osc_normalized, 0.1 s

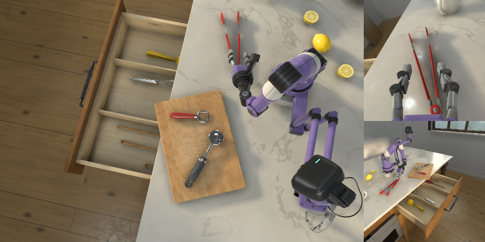R 204 -65 223, 20 -91 -36, -97 -13 -21, 44. Camera 296 452 1161, 6 -24 -97, -98 -21 -1

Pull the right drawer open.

[0.006, -0.010, 0.022, 0.029, -0.087, -0.077, -0.08]
